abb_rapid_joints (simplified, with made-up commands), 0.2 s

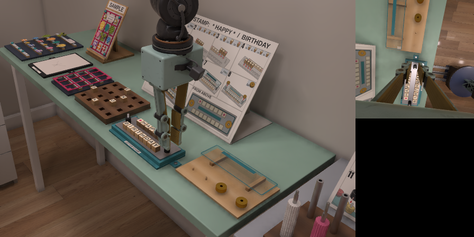R joints 23 51 95 0 34 67, 799 -329 71, 1 0 -100, -100 1 -1, 24. Torso joints 146. Camera 269 -940 615, 57 64 -52, 76 -65 4
MoveAbsJ [23.2,50.6,94.9,-0.1,34.0,67.4], v10, fine, tool0;
g_MoveTo 24.3;
Set_torso [145.9];

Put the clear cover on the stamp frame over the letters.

MoveAbsJ [24.5,50.6,90.3,0.0,39.0,66.0], v300, fine, tool0;
